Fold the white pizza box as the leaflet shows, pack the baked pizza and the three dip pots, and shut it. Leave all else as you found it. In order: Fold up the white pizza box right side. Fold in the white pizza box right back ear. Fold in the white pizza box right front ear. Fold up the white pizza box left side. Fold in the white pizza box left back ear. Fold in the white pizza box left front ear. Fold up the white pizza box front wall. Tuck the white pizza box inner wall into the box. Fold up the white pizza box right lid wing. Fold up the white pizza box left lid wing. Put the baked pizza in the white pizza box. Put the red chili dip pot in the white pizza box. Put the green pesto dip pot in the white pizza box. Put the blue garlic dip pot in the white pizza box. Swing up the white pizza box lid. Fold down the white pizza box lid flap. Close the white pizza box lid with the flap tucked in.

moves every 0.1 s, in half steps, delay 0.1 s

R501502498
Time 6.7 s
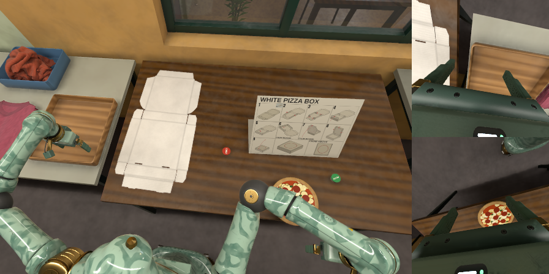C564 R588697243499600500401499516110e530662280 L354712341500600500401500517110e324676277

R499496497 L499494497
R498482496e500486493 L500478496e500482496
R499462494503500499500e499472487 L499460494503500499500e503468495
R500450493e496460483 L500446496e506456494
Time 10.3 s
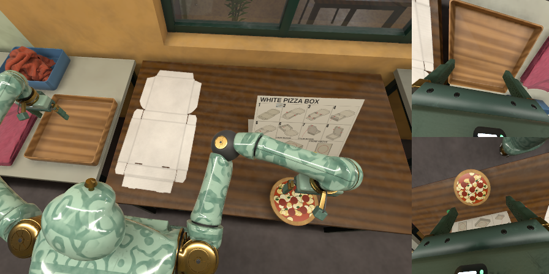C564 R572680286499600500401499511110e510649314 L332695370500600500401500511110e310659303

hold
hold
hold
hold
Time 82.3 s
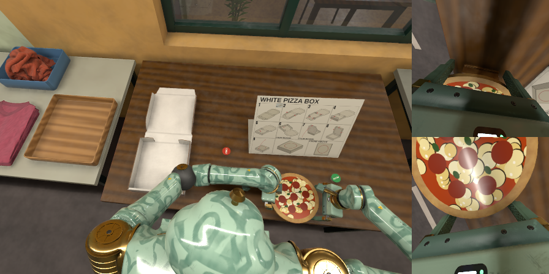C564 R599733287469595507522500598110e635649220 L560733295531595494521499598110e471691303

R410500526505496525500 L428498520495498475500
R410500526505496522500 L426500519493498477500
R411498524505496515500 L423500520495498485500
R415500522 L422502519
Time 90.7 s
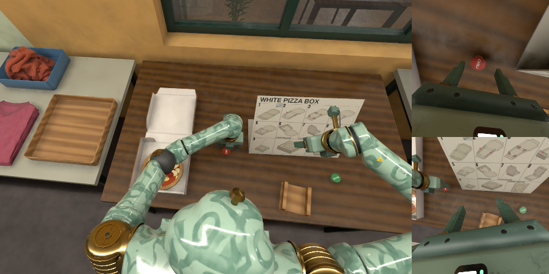C564 R581674329491591539598500522071e633634252 L519737349500600500600500492068e455684314

L501502498
L501506498500500500497
L495526497
L490548494500500500497
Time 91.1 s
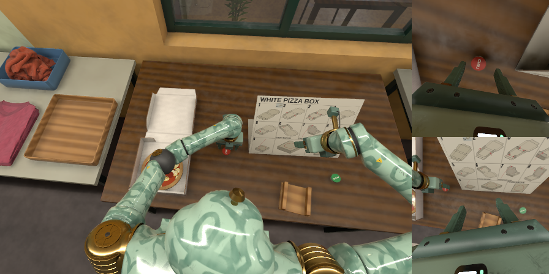C564 R581674329491591540598500522068e633634252 L519738349500600500600500492065e455684314

L490554494
L495544497500500500497
L498526499
L501510498501500498497
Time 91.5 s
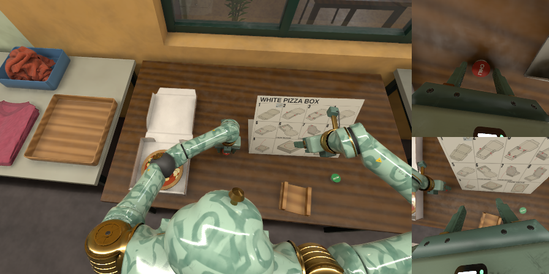C564 R581674329491591540598500522068e633634252 L517747349500600500600500492059e455688312

L500502500
L497500501500500500497
hold
L500502500500500500497
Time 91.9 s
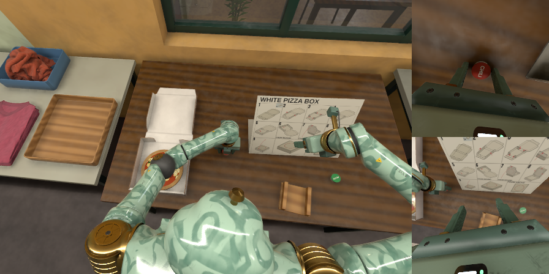C564 R581674329491591540598500522068e633634252 L517748349500600500600500492053e454688312

hold
L501502498500500500497
hold
L500500500500500500497
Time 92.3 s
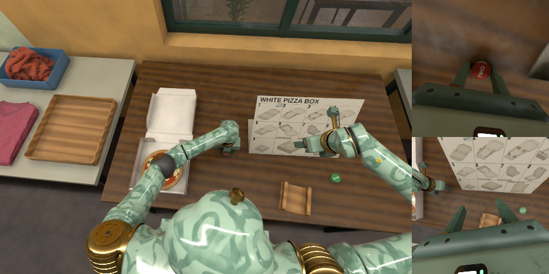C564 R581674329491591540598500522068e633634252 L517748349500600500600500492047e455688312

hold
L498502499500500500497
hold
L498502499502500501497
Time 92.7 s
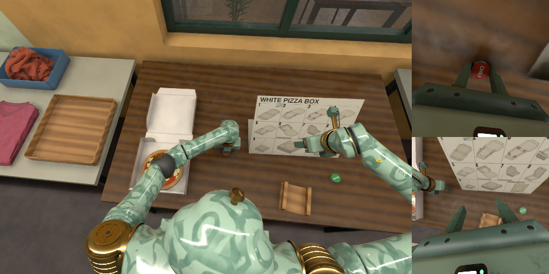C564 R581674329491591540598500522068e633634252 L517748349500600500600500492041e455688312

hold
L500502500500500500497
hold
hold
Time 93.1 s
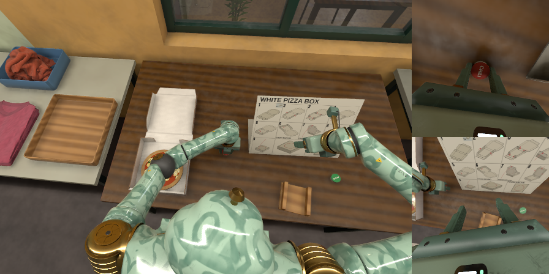C564 R581674329491591540598500522068e633634252 L517748349500600500600500492038e455688312

hold
L500456500
L497412501
L483404501
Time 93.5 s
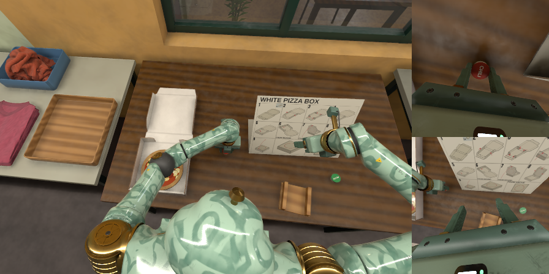C564 R581674329491591540598500522068e633634252 L517742349500600500600500492038e454688312

L460428503
L430460510
L403488514
R498500499 L387502513
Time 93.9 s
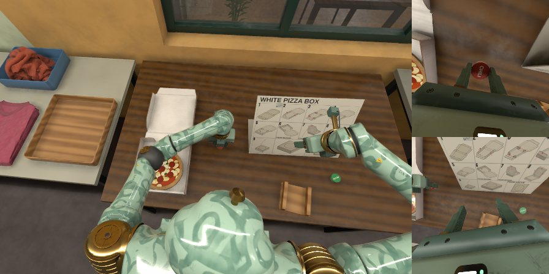C564 R581674329491591540598500522068e633634252 L507729350500600501600500492038e444682317

L384504514
L385504512
L387504513
L387504513
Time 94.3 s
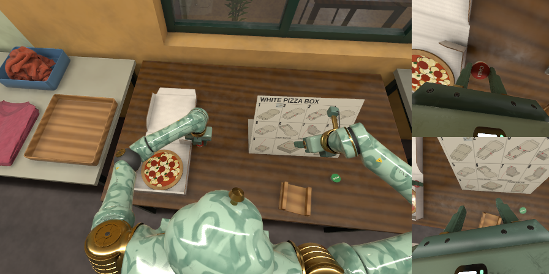C564 R581674329491591540598500522068e633634252 L483730353500600501600500492038e424683315

L387504513
L386504515e423500468
L389506514
L400514512
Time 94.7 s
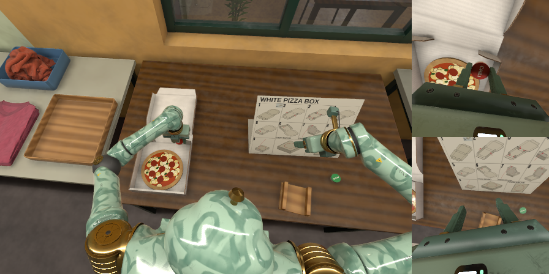C564 R581674329491591540598500522068e633634252 L460730356500600500600500492038e406683310

L415524510
L449548505
L480562501
L498548499
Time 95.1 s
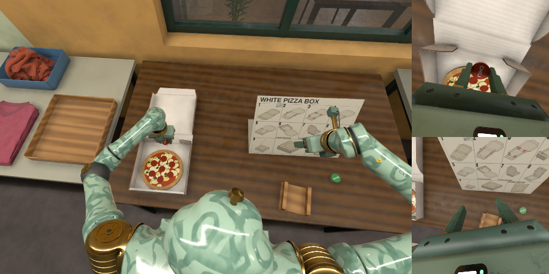C564 R581674329491591540598500522068e633634252 L445737357500600500600500492038e397684303

hold
hold
hold
hold
